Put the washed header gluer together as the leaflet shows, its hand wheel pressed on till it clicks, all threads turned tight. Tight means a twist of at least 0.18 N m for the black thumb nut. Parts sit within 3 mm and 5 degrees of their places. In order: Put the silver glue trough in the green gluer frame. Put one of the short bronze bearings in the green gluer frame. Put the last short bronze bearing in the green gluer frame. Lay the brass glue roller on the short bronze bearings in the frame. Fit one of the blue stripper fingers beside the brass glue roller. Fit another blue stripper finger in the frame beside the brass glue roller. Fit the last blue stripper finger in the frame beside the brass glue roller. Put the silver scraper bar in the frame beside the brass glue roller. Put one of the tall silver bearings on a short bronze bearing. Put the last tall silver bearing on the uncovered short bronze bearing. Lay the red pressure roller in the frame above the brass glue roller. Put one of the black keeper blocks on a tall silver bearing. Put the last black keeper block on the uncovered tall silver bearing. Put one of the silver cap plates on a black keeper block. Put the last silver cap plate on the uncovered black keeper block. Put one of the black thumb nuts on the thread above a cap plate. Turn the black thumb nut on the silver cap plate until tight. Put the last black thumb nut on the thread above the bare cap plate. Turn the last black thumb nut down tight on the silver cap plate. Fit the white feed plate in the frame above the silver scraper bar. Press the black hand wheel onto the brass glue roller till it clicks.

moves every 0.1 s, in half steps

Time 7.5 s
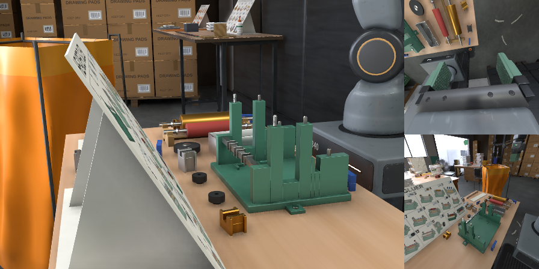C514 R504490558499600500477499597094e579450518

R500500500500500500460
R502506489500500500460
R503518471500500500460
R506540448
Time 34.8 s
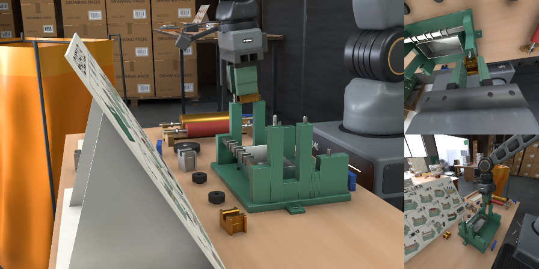C514 R518538469508600502478500597025e581450502

hold
R498502500500500502500
R500504500499500506500
R502506502498500511500
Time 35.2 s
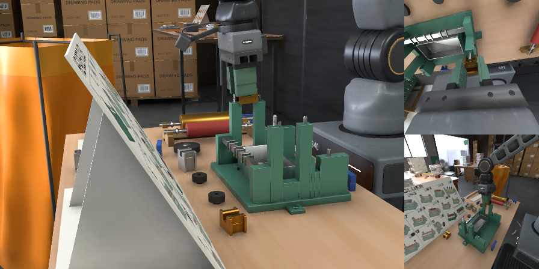C514 R518539469506600502478500597025e581450502

R502504502498500511500
hold
hold
hold
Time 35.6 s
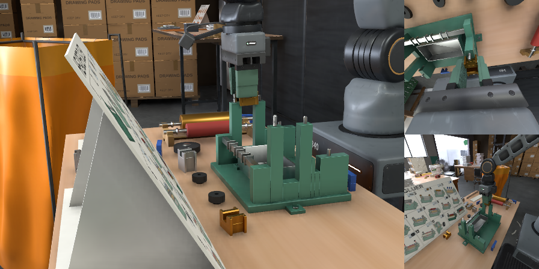C514 R518540469502600501478500597025e583450503

R500506500498500502506
R502514500
R502520500500500502500
R500522500
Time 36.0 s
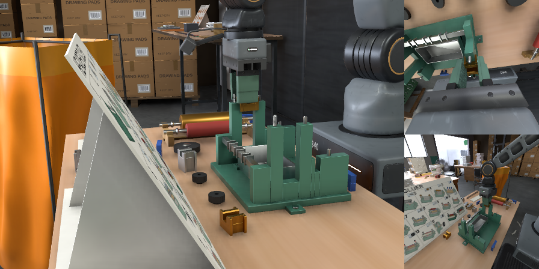C514 R518543469500600500478500597025e582450503

R500518500503500491500
R500514502505500479500
R502514502507500466500
R502516502507500458500
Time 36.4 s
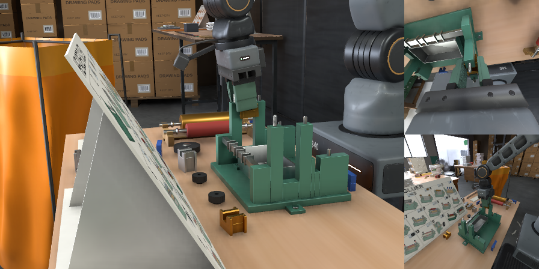C514 R518546469517598504477500597025e575451499

R502518500509500454500
R502518500511500454500
R502516500511500454500
R502514500511500454500
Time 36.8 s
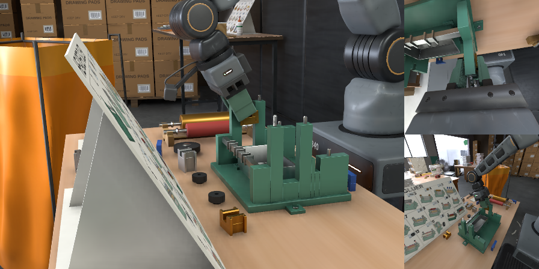C514 R518549469548587511477500597025e560458493

R500516502509500454500
R500516502509500454500
R500512500508500462500
R500512500508500472500
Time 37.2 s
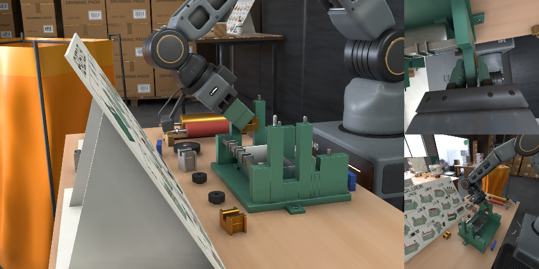C514 R518552469571568517477500597025e547469488

R500516500504500485500
R500524500
R502526500
R502522500
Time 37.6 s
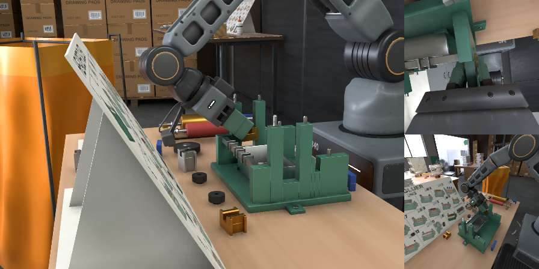C514 R518557469574565517477500597025e543473487

R500516502
R500512502
hold
hold
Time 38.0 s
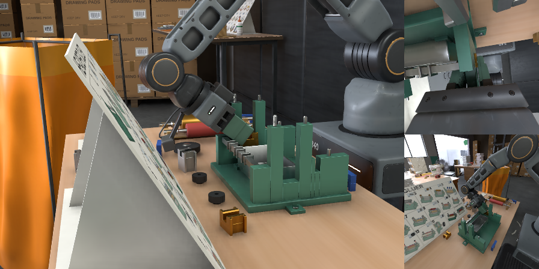C514 R518559469574565517477500597025e542474486

hold
R502500500500500500510
R502500500500500500508
hold
hold
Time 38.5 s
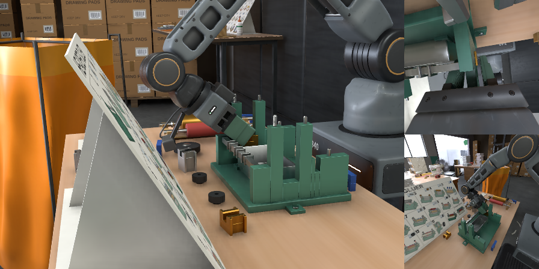C514 R518559469574565517477500597035e542474486

hold
hold
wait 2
R500476500
R500448500
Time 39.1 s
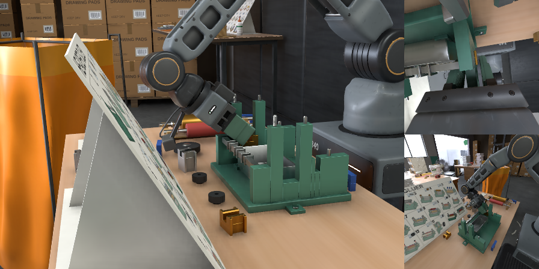C514 R518557469574565517477500597033e542473487

R500418500
R498402498500500500509
R499404492500506502500
R497420482499514506500
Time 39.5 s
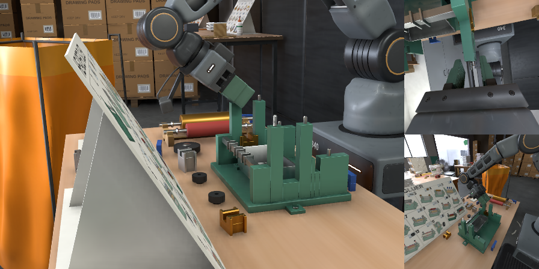C514 R518539468574566516479500598033e550466490

R492442451498526514500
R489466419498538523500
R486494391501550530500
R482514379504562536500
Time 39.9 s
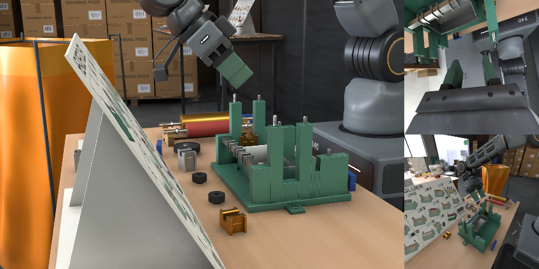C514 R516531453564577497505499600042e555462489

R478530378508566539500
R479538384513568540500
R478546390517568540500
R479550396520568537500
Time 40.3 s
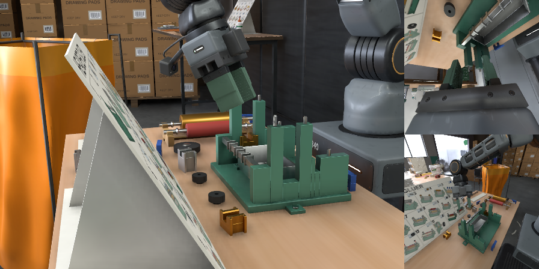C514 R512538428534592481551499586042e559462484

R480560400526568532500
R480568404529566530500
R484578413528560524500
R488582429525552518500
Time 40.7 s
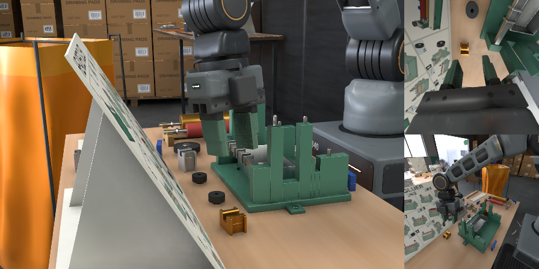C514 R509551408507599490585499553042e558470470

R493572457518538513500
R496556478511524508500
R497530492505510505500
hold
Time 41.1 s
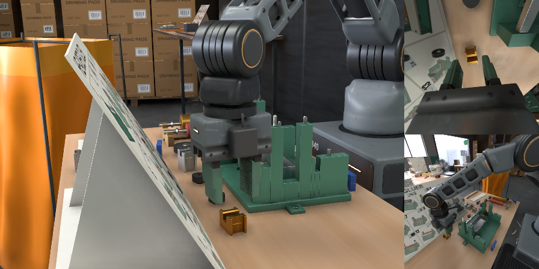C514 R507563402500600499593500536042e556478462

R500502500
R502500502500500500500
R500500500
R500500500
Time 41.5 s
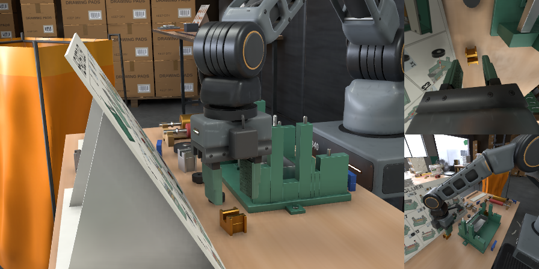C514 R508563402499600499593501536042e556478462

hold
hold
hold
R500510500
R502520498
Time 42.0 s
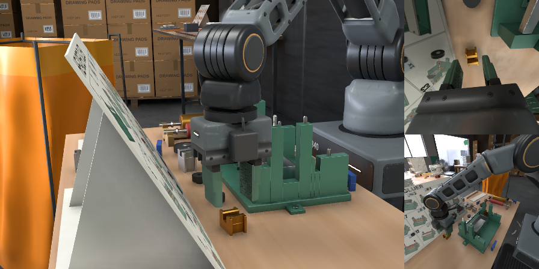C514 R508564402499600500593501536042e556478462

R502528498
R500530498500502500500
R500526500
R500516500500500500500
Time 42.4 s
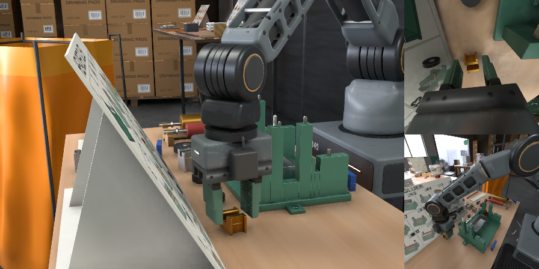C514 R508570401500600500594501535042e555481460

R500508500
hold
R500500500
R500498500500500500471
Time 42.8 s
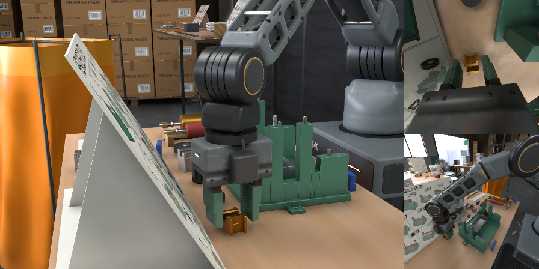C514 R508570401500600500593501535042e555481460

hold
hold
hold
hold
hold
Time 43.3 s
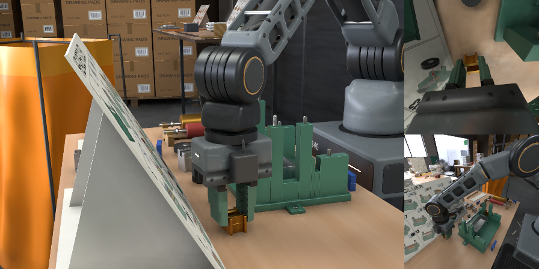C514 R508570401500600500593501535024e555481460

hold
hold
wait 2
R502484502500498500500
R507464503500490500500
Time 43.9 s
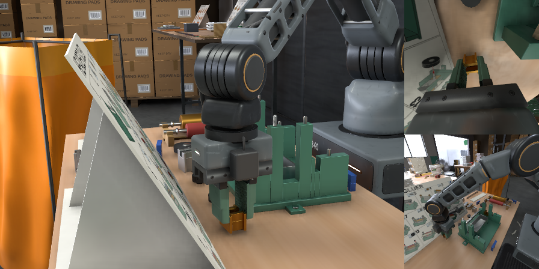C514 R508568402500600500593500537025e555481460

R519440505498472498500
R530424507498452498500
R536418512498436498500
R537420516497428496500
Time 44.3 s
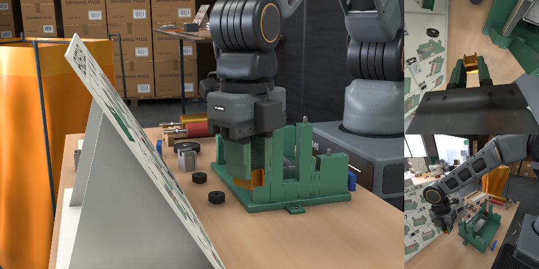C514 R514553404501600498573501569025e561472465

R536424521497424494500
R536426524497422494500
R539430530499422494500
R540432536499424494500
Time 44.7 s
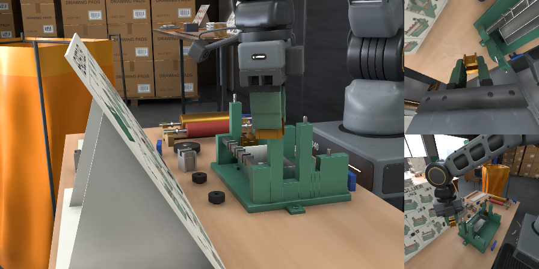C514 R522538409505600498525500597025e567463473

R540440546499428494500
R539452554499434496500
R532480549501450496500
R520508537502466498500
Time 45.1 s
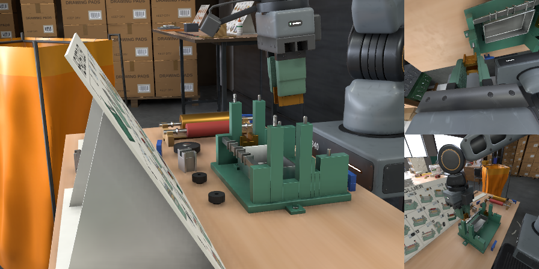C514 R530530420508600501483500598025e574456482

R507532521502482498500
R503536508
R500524502
R500508500
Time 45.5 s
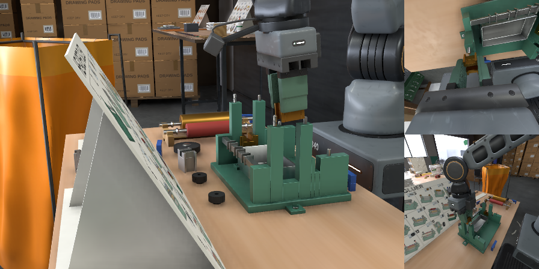C514 R530536421509600502477500597025e574456483

hold
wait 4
R500500500
R502504500
R502506500
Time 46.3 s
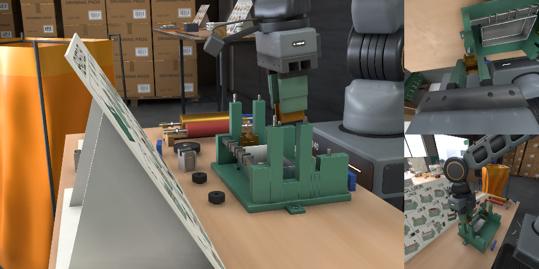C514 R530537421508600502478500597025e574456482

R502506500
R500506500
R500504500
R500502500
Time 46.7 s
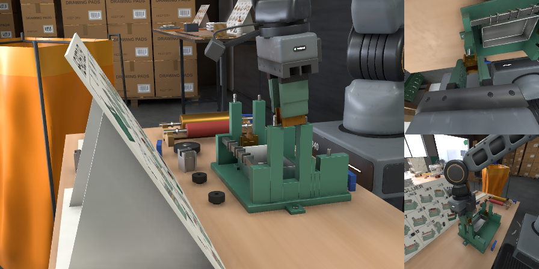C514 R531538421509600502478500597025e574456482

R498500498
R496502499498500500500
R498502500498500502500
R500504500499500506500
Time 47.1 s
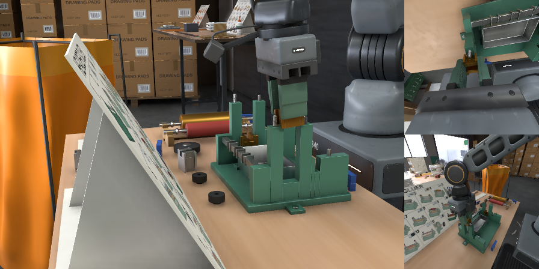C514 R530539421508600501478501597025e574456482

R502504500498500511500
R502504500498498511500
hold
R500500500
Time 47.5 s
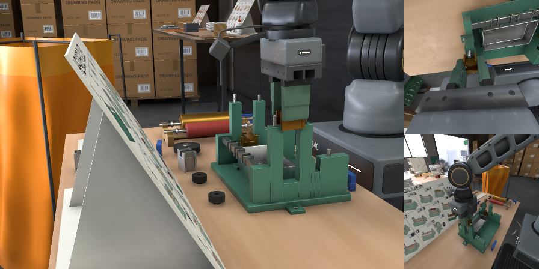C514 R531540421502600500477500597025e575455483

hold
hold
R500506500498500502506
R500516502499500504500
R500522502
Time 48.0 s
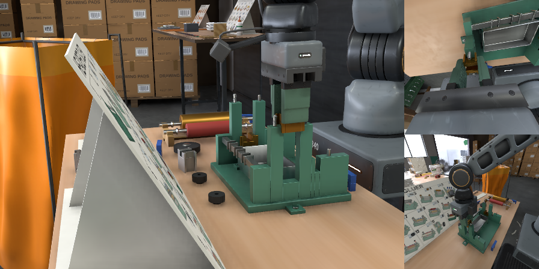C514 R531541421501600499477501597025e576455483

R500522500500500500500
R500516500502500489500
R502512500505500481500
R502510500505500471500
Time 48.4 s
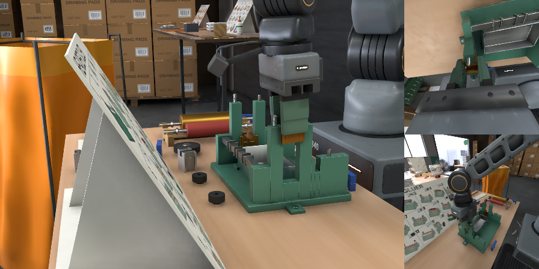C514 R531545421507600501477500597025e573457480

R502514500508500462500
R502514502509500456500
R502514500509500456500
R502514500509500458500
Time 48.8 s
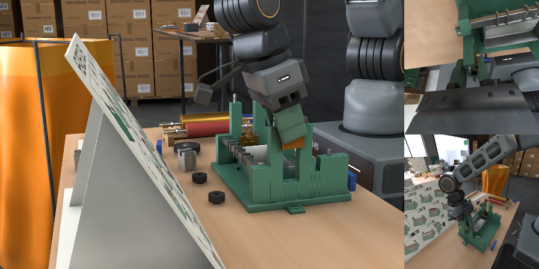C514 R531547421535593507477501597025e564464474

R502514500509500458500
R500514500509500458500
R500512500509500456500
R500512500509500456500
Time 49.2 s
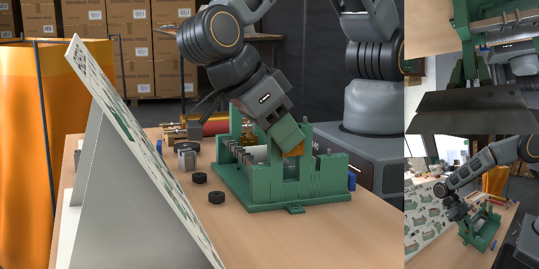C514 R531550421561578514477501597024e554474468

R500510500509500458500
R500510500507500466500
R500510500506500475500
R500516500504500485500
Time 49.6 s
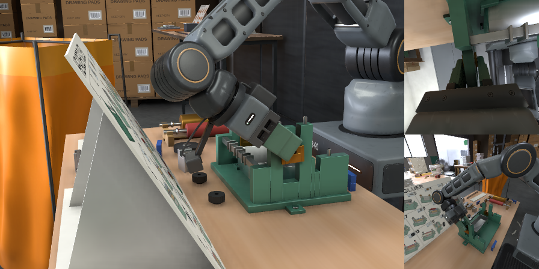C514 R531552421578560518477501597024e547484464

R500522500
R500524500
R500522500
R500518500
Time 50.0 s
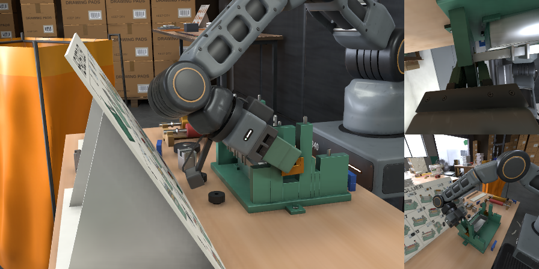C514 R531556421580557518477501597025e545488463

R500512500
R500506500
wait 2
R500500500500500500510
R500500500500500500508
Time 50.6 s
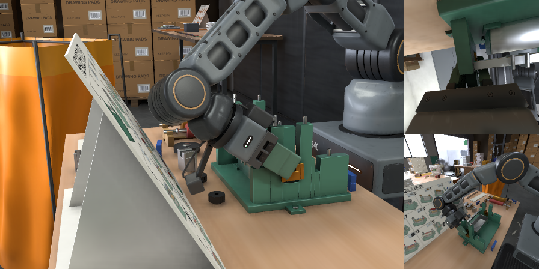C514 R531558421580558518477500597025e545489463

hold
hold
hold
hold
R500498500
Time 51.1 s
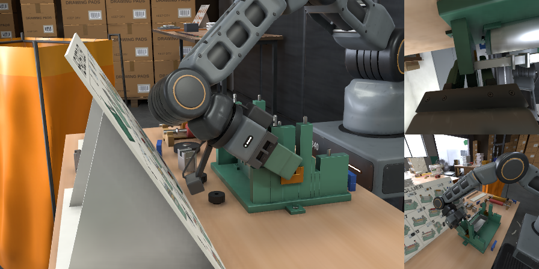C514 R531558421580557518477501597033e545489463

R500486500
R500474500
R500470500
R500472502
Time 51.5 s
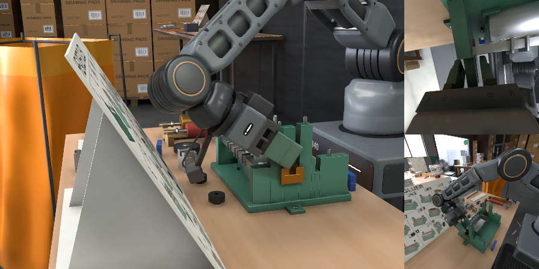C514 R531553421580558518477500597033e546487463

R500480502497500509500
R502488500495500519500
R502492500493500530500
R502492500492500538500
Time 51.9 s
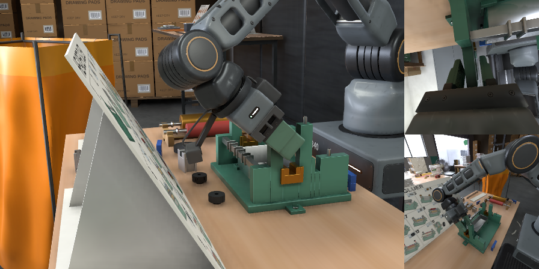C514 R531551421570570515478501597033e550480466

R502490502491500542500
R500490500491500542500
R498490500491500542500
R500488500493500542500
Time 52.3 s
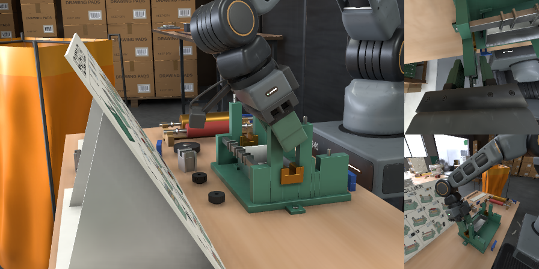C514 R531549421545589510477501597033e559468471

R500486500493500542500
R500486500491500542500
R498488500491500542500
R498488500490500540500
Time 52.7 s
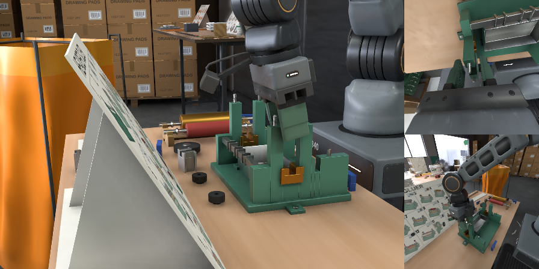C514 R531546421516599503477501597033e569460478

R498488500493500534500
R500488500496500525500
R500484500496500515500
R500480500
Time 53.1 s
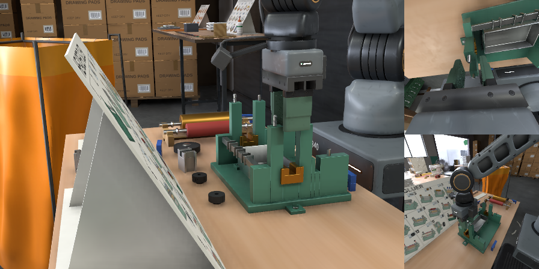C514 R531543421500600499477501597033e575456482

R498486500
hold
R500500500
hold
R500496502500500500525
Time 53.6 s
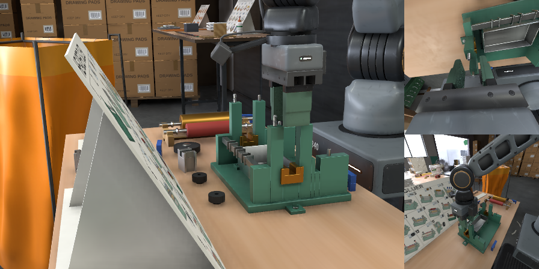C514 R531542421500600499477501597033e576455483

R497480507
R495462517
R488458549
R479464580502500498500
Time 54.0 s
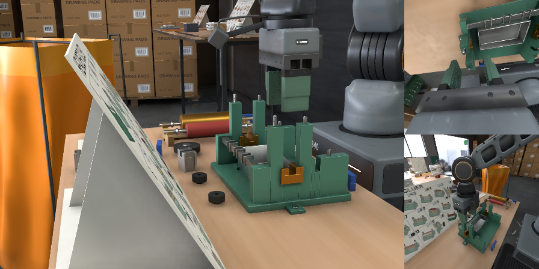C514 R529535426500600499477501597051e578453488

R471478606
R466490617502500498500
R467500621501502496500
R467504623
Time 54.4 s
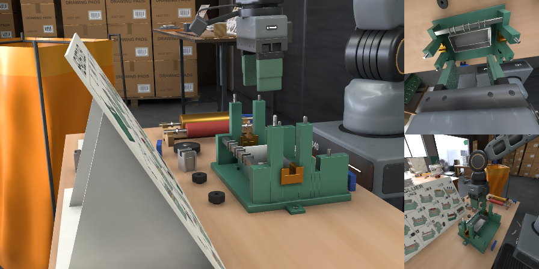C514 R522532449502600499478501597058e582450499

R467510623501500496500
R467514623
R467518621502500498500
R467520621502502498500
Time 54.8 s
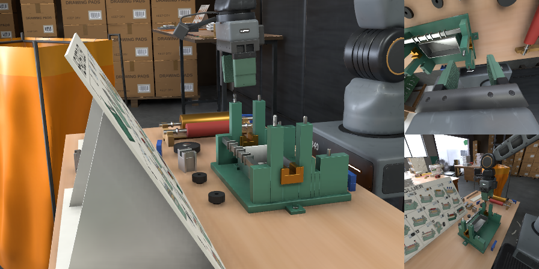C514 R515535475505600500478501597058e583449504

R467524621503502495500
R467526621
R465528621502500498500
R467530619502500498500
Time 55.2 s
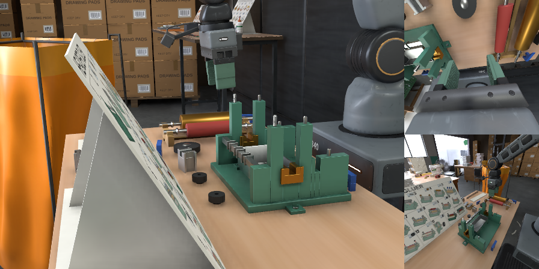C514 R508540500507600500479501598058e578450508

R467534619502500498500
R468538617502500498500
R469544610502500498500
R471546598502500498500
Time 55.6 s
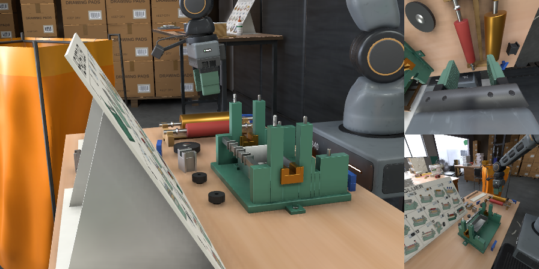C514 R501548524509600500479502598058e567454514

R479544570
R487540543502500500500
R495524519
hold
